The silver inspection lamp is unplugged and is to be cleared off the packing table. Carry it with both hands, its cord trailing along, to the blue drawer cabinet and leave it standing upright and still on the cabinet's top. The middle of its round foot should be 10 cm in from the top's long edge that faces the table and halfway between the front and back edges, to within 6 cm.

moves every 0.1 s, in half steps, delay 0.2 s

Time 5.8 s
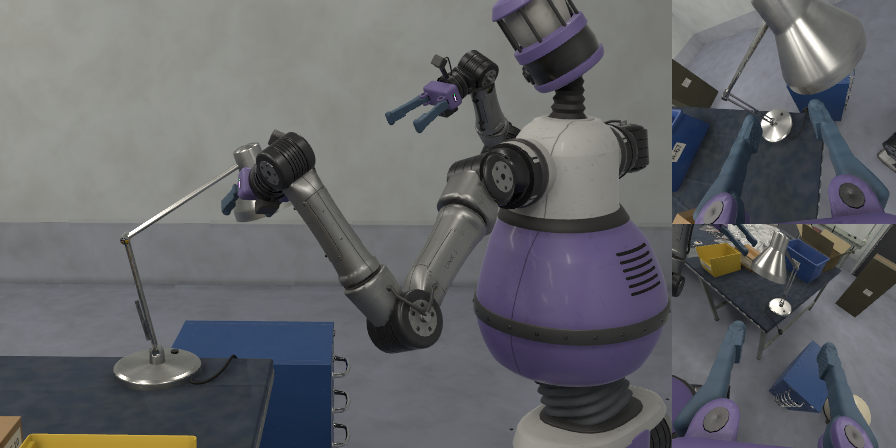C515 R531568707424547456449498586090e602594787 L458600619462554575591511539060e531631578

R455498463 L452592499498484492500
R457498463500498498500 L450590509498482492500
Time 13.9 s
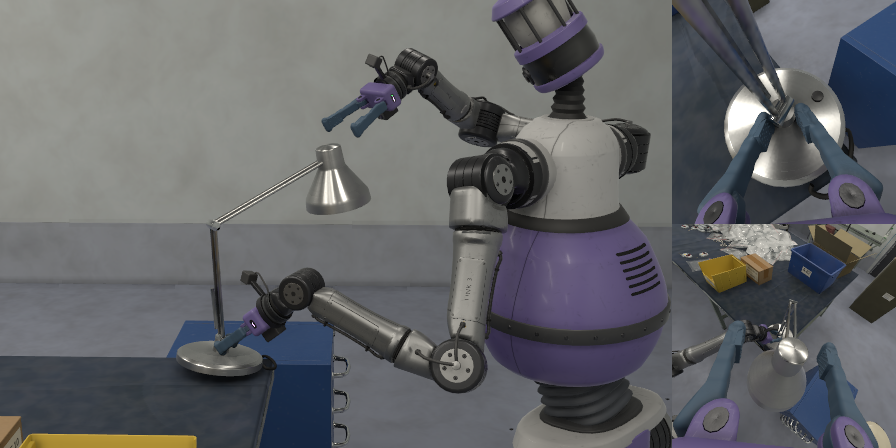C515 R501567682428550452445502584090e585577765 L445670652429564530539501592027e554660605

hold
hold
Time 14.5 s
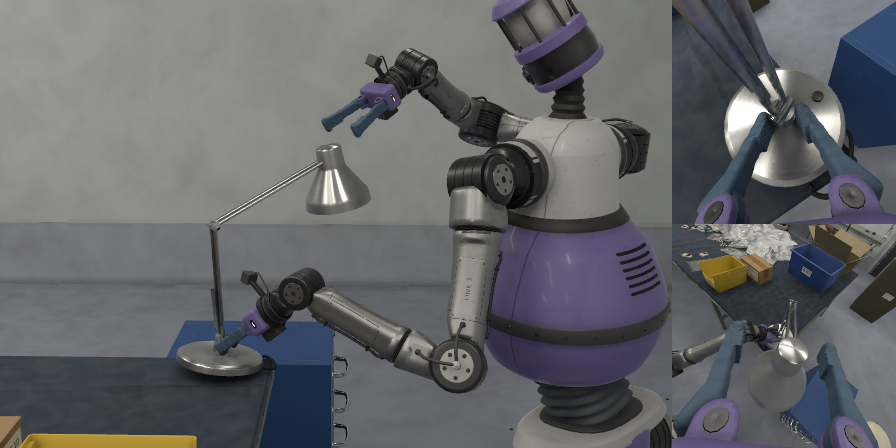C515 R501567682428550452445502584090e585577765 L445670652429564530539501592027e554660605

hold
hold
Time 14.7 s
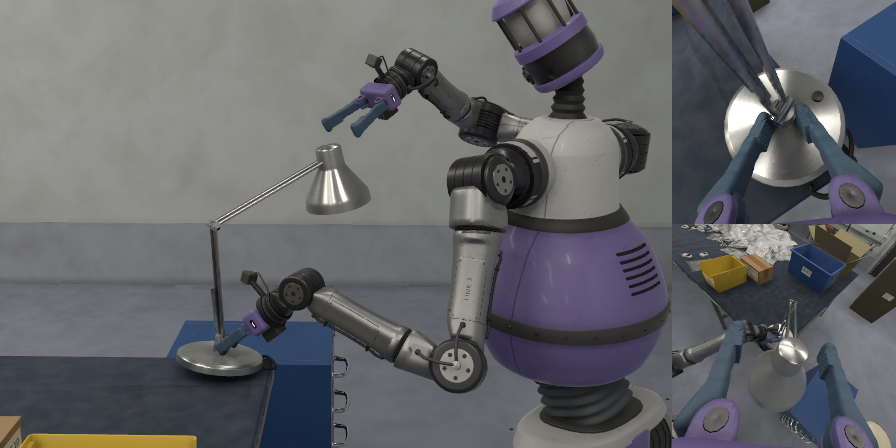C515 R501567682428550452445502584090e585577765 L445670652429564530539501592027e554660605

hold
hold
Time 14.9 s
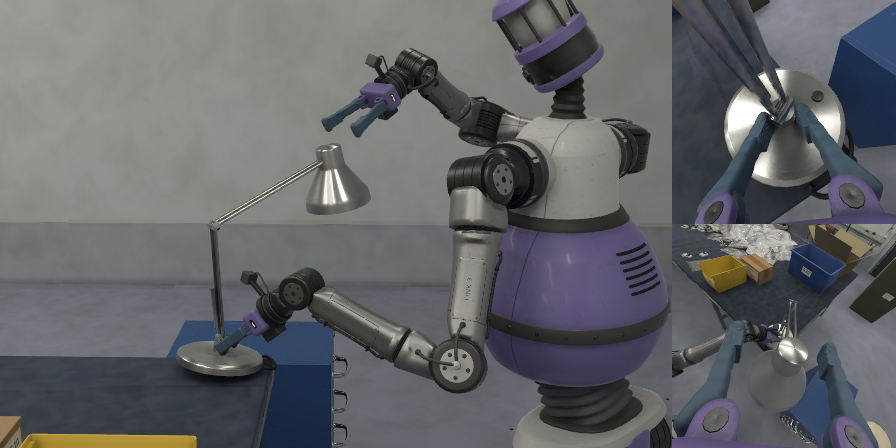C515 R501567682428550452445502584090e585577765 L445670652429564530539501592027e554660605

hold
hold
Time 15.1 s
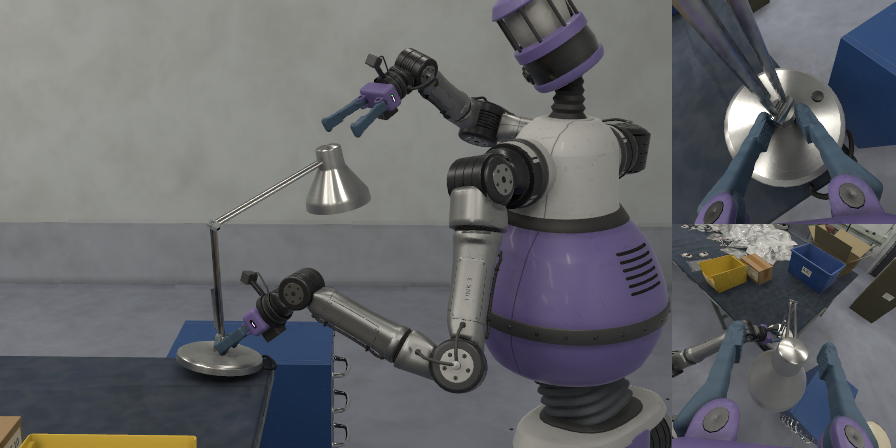C515 R501567682428550452445502584090e585577765 L445670652429564530539501592027e554660605

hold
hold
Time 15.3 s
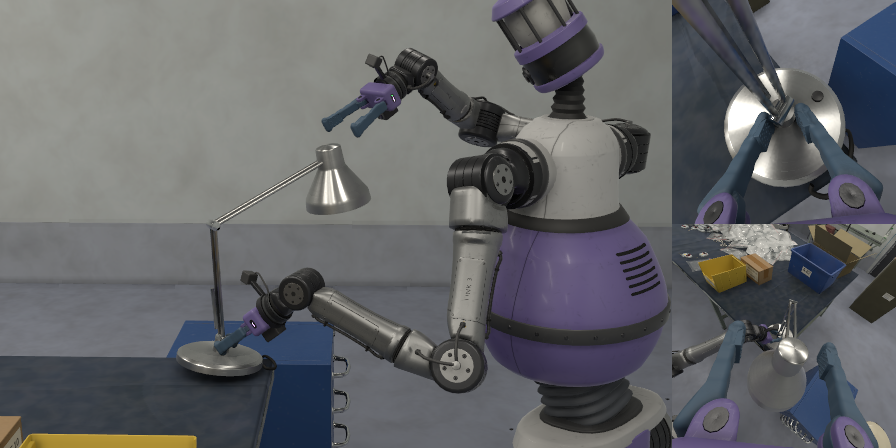C515 R501567682428550452445502584090e585577765 L445670652429564530539501592027e554660605

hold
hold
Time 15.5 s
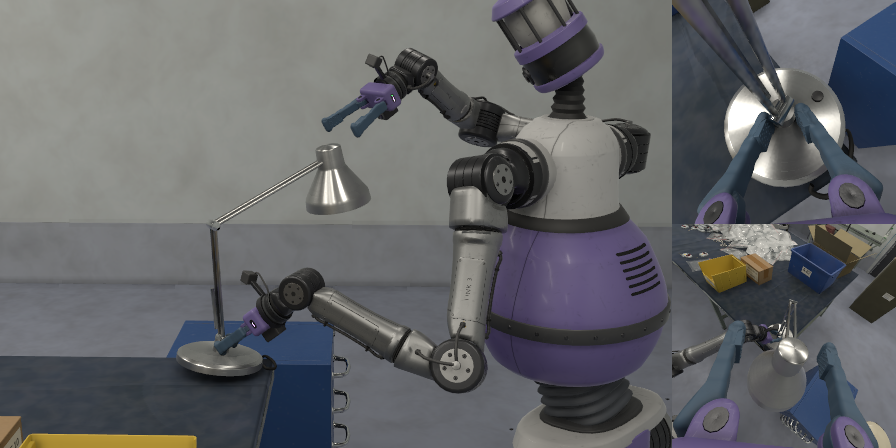C515 R501567682428550452445502584090e585577765 L445670652429564530539501592027e554660605

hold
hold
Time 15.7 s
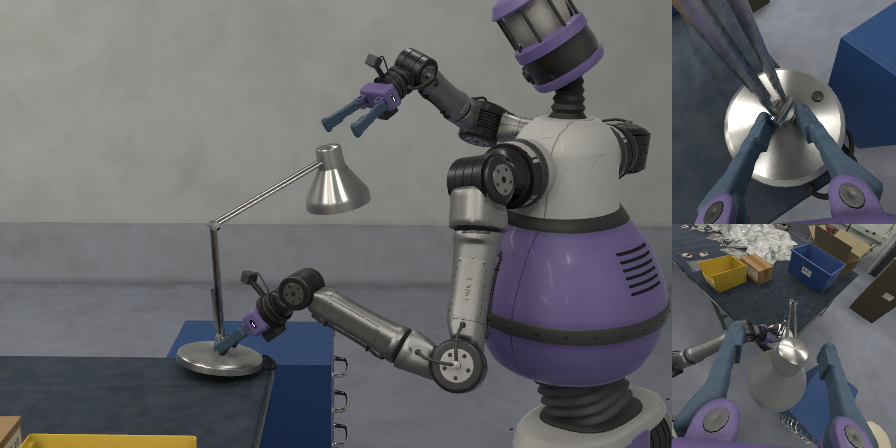C515 R501567682428550452445502584090e585577765 L445670652429564530539501592027e554660605

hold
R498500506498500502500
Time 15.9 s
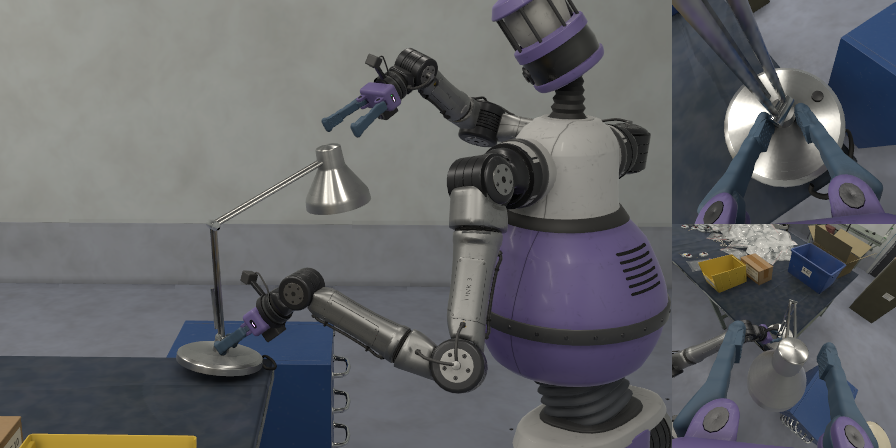C515 R501567682428550452445502584090e585577765 L445670652429564530539501592027e554660605

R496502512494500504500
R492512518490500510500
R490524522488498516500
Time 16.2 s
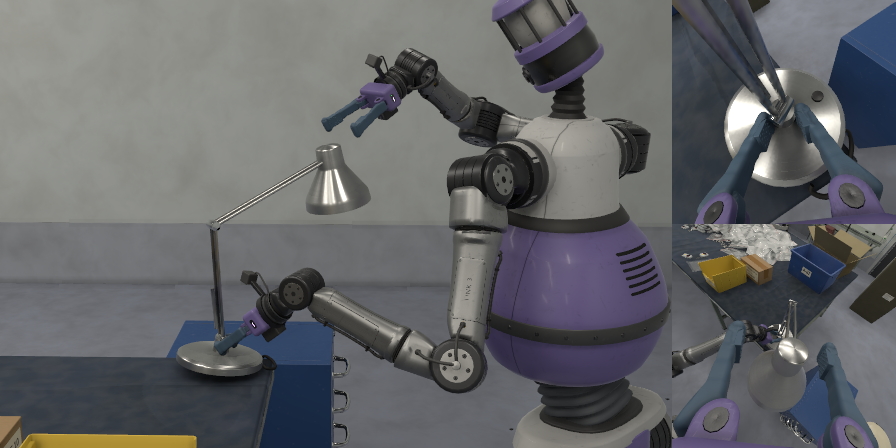C515 R501567683427548451445503584090e586578766 L445670652429564530539501592027e554660605

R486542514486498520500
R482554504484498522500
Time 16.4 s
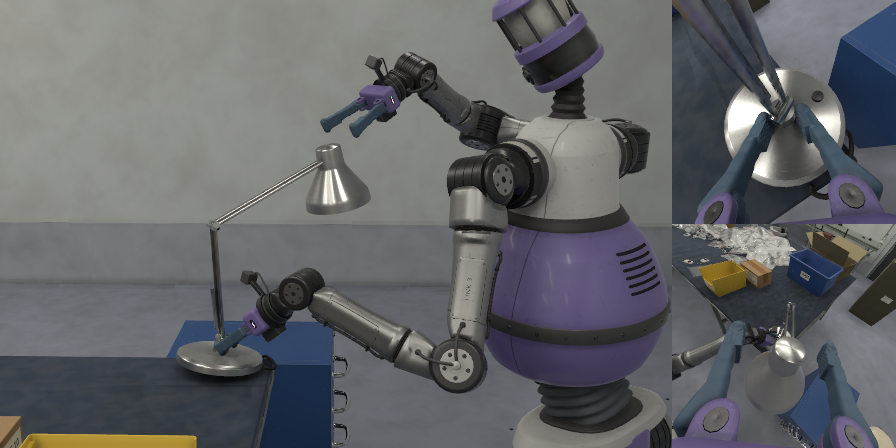C515 R500569685426543449445504583090e587584769 L445670652429564530539501592027e554660605

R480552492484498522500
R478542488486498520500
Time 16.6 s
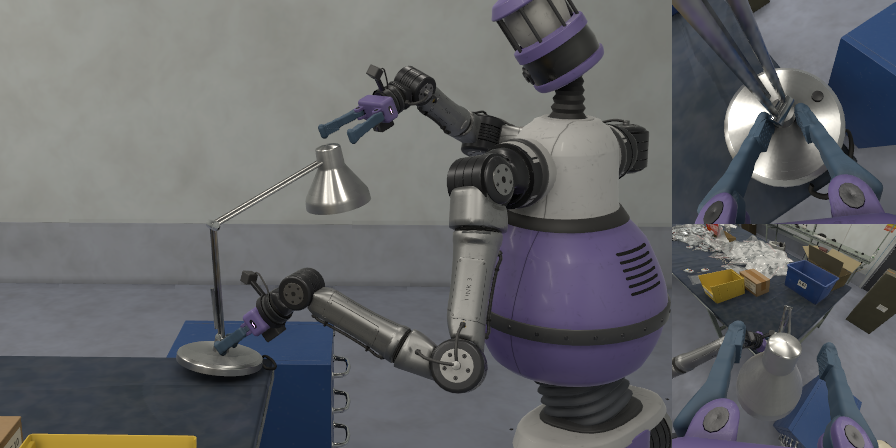C515 R498576686422532445444504583090e588592770 L445670652429564530539501592027e554660605

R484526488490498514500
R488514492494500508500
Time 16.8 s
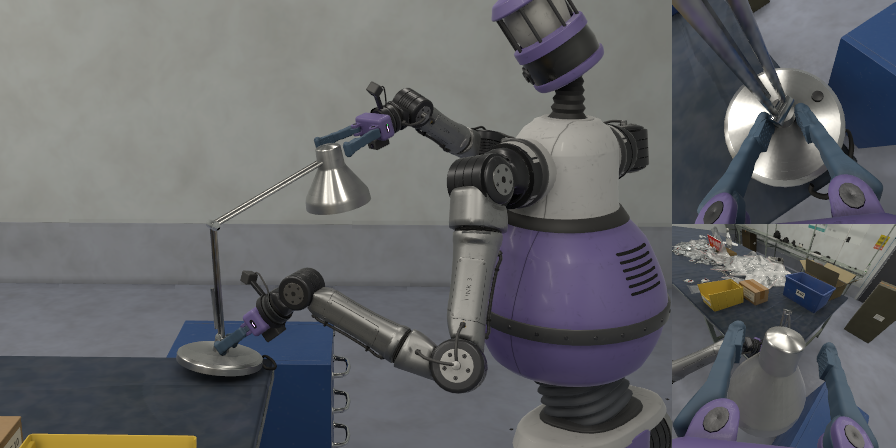C515 R495581684421523443443504582090e589600769 L445670652429564530539501592027e554660605

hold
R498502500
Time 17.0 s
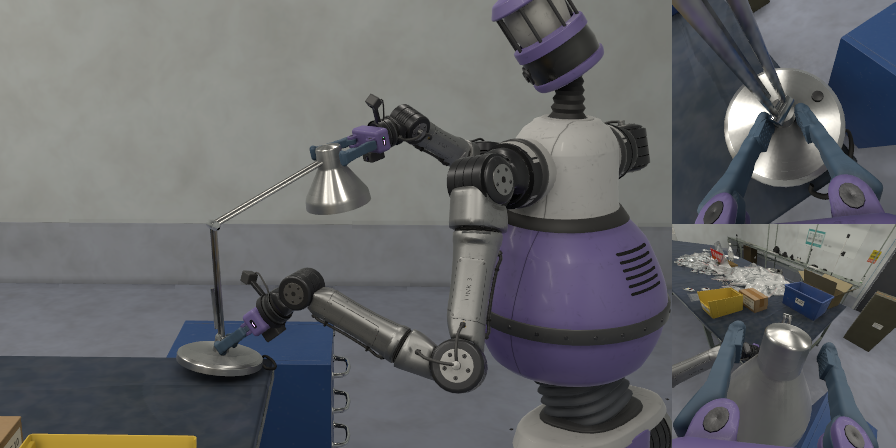C515 R494582683420519443442504582090e589603768 L445670652429564530539501592027e554660605

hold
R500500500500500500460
